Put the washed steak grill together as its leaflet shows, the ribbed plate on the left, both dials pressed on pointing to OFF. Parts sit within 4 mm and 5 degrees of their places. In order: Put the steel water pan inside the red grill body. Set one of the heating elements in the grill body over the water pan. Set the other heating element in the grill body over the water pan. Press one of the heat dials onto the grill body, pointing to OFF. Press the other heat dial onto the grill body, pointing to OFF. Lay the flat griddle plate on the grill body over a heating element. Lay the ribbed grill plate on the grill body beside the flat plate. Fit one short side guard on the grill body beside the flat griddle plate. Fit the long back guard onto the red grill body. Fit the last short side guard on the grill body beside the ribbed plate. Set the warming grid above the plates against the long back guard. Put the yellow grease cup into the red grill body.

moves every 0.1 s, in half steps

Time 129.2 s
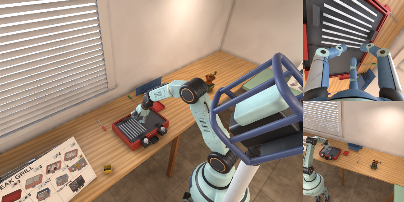C540 R485739487468593519451467581039t500472647i524514646m476514647e554628426

B499492502
B498490502
B498487503
B498485504
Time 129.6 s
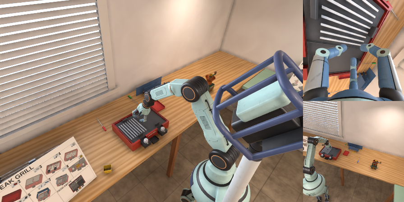C540 R486739490468593519450467580039t500472647i524514646m476514647e556628429

B498483504
B497481505
B497479505
B497477506
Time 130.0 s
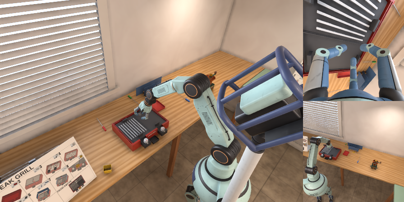C540 R489739496468593518449467579039t500472647i524514646m476514647e559628436

B496475506
B496474506
B496472507
B496470508
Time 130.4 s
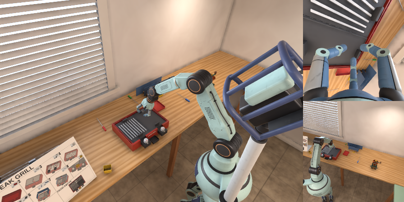C540 R493739505467593518448467578039t500472647i524514646m476514647e565628445

B496469508
B495467508
B495466508
B495465508
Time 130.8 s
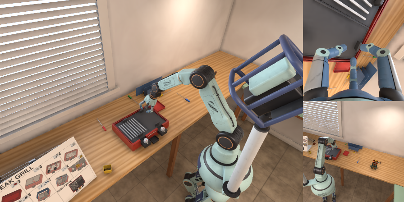C540 R497739513467593517446467577039t500472647i524514646m476514647e571628457

B495464509
B495463510
B495462510
B494461509
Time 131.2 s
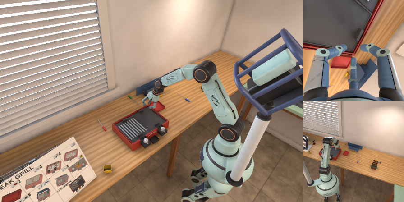C540 R503739526466593516443467575039t500472647i524514646m476514647e577628470

B494461509
B494460510
B495461510
B495461510
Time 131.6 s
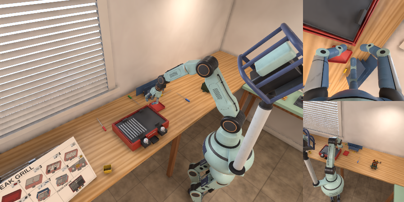C540 R508739539466593515441467574039t500472647i524514646m476514647e584628485

B494460510
B494460510
B495461509
B495462509
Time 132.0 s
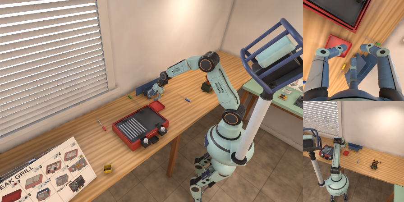C540 R512739551466593514439467572039t500472647i524514646m476514647e590628500

B494462509
B494463509
B495462510
B495464509
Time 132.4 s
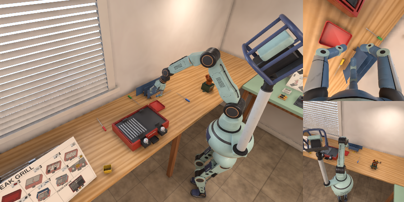C540 R516739563465593513437467570039t500472647i524514646m476514647e595628514

B495465509
B495466508
B496467508
B496469508
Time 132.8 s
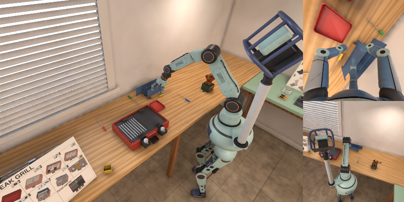C540 R519739574465593512435467569039t500472647i524514646m476514647e599628527

B496471508
B496472507
B496474506
B496475506
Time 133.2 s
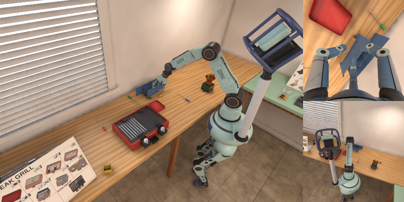C540 R522739582465593511434467567039t500472647i524514646m476514647e603628537

B497477506
B497480505
B497482504
B497484504
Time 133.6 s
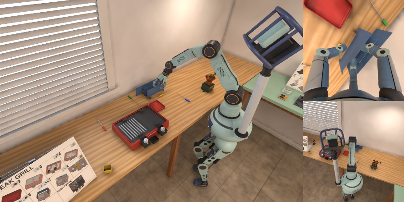C540 R523739589464593511433467566039t500472647i524514646m476514647e605628546

B498486504
B499488503
B499490502
B499493502
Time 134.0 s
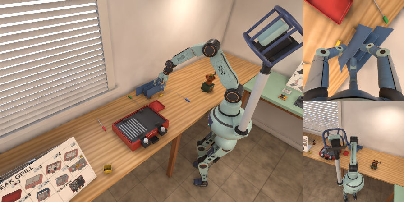C540 R524739593464593510432467566039t500472647i524514646m476514647e607628550

B499495501
hold
hold
hold
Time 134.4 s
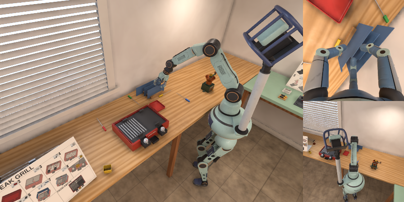C540 R524739593464593510432467566039t500472647i524514646m476514647e607628551

R484500518497502501500t500505500i496498500m505497500
R470500540492504502500
R468500546477504502500t500505500i496498500
R471500541465504499500t500507497i492496497m509495496
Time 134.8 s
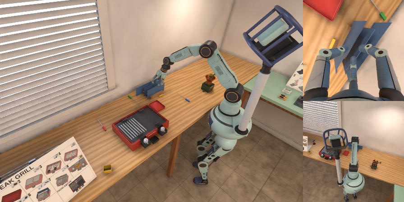C540 R519739600464593500434475571029t500478647i520512646m481511647e603633557

R476500534466502497500t500501500i499499500m501500500
R478500534473500497500
R480498539490498501500
R479498544501496503500m498501500
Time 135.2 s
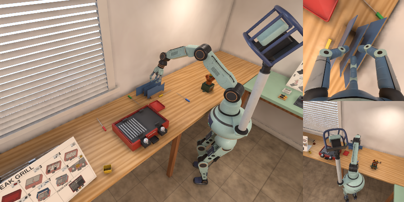C540 R514739608466593486434486573027t500479647i519511646m482511647e599644567

R482500539489496502500
R488506530475496503500
R492514523473498502500
R495520511478500500500
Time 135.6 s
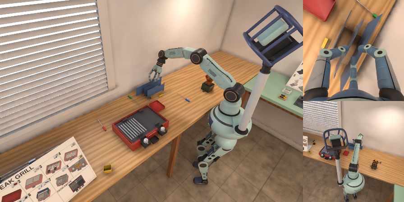C540 R511740614466589471432498573028t500478647i519511646m481511646e596656576

R498514503
R500504500497500501500
hold
hold
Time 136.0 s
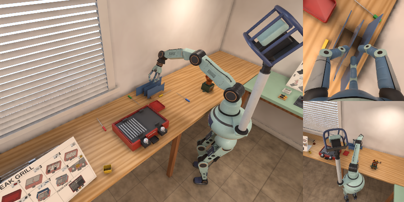C540 R511742614466588468432500573028t500478647i519511646m481511646e595660578

R500508500510500492500
R502516497518500483500
R503528492520502480500
R503540495522502481500
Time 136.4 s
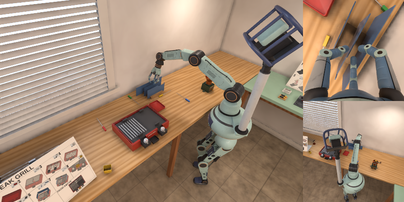C540 R512747613476595480433499574028t500478647i519511646m481511646e593660575

R503546499515500488500
R502542501
R500524500
hold
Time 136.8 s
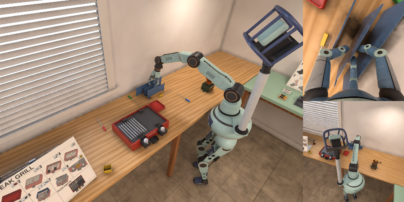C540 R513754613479597484432498574028t500478647i519511646m481511646e591662574

hold
Rt500505500i496498500m504498500
R500502500
Rt500505500i496498500m504498500
R500500500t500505500i496498500m504498500
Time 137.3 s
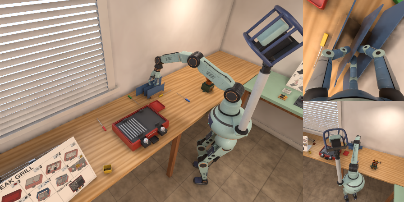C540 R513754613479597484432498574019t500483647i516509647m484509646e591662574

Rt500505500i496498500m504498500
Rt500505500i496498500m504498500
Rt500505500i496498500m504497500
Rt500505500i496497500m504497500
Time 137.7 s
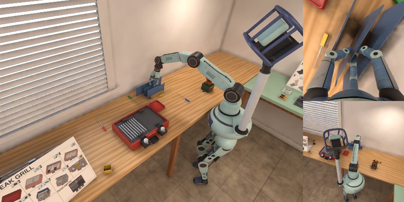C540 R513754613479597484432498574009t500489647i512507647m489507647e591662574

Ri495497500m504497500
Rt500500499i495497500m500500499
Ri494496499m499500499
Rt500509496i492494495m508495496
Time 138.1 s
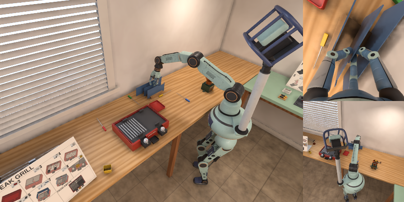C540 R513754613479597484432498574005t500489647i507505648m490506646e591662574

Rt500521488i478486482m523486484
Rt500531479i468480468m534480470
Rt500533476i466478463m535479465
Rt500532476
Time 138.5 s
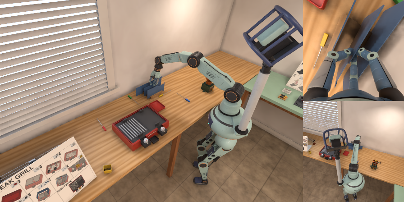C540 R513754613480597484432498574000t500493646i504505646m495505645e591662574

Ri467479464
Rm533479466
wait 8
R502476501
R502452501
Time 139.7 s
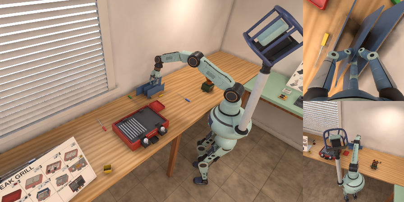C540 R513750613480597484432498574000t500493646i504505646m495505645e591661574

R500440500
R500444500
R500464500
hold
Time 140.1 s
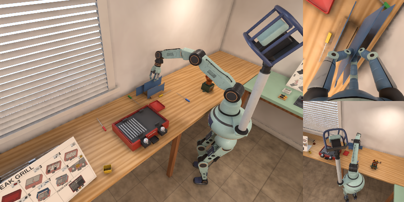C540 R513741614479597484432498574000t500493646i504505646m495505645e593657573

hold
hold
hold
R499472494
R495440485500496500500
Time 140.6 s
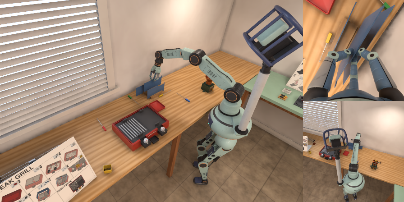C540 R512739613479597484432498574000t500493646i504505646m495505645e593656572

R487420461497486501500
R483416434496474502500
R486436415496462502500
R495460404497452501500
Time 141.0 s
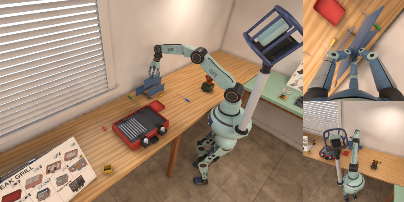C540 R510723600481596479420498560000t500493646i504505646m495505645e593649566

R503482402498448499500
R510494404498448499500
R513504406498448499500
R514508400498446499500
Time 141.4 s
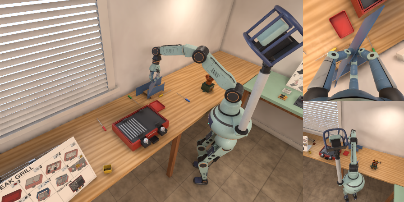C540 R512721579491596473403498525000t500493646i504505646m495505645e593643557

R517512389498446499500
R516514382496448500500
R517512380496448500500
R516514379497448498500
